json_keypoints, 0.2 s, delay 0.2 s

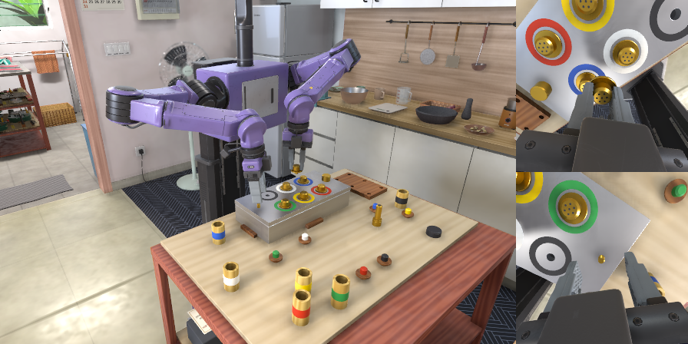R 384 -291 139, 10 7 -99, 53 -85 -1, 58. L 367 -84 158, 0 1 -100, -87 -50 0, 23. Base. Camera 1010 -969 634, -62 67 -42, 74 68 -1
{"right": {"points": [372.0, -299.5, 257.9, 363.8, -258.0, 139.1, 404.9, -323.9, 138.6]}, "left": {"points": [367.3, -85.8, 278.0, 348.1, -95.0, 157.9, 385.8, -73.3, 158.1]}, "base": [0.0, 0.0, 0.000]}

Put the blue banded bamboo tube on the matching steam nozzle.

{"right": {"points": [345.1, -402.0, 232.2, 327.5, -367.0, 112.3, 368.9, -432.8, 112.2]}, "left": {"points": [353.3, -197.0, 268.0, 336.4, -201.1, 148.0, 369.0, -191.6, 147.9]}, "base": [0.1, 0.0, 0.000]}
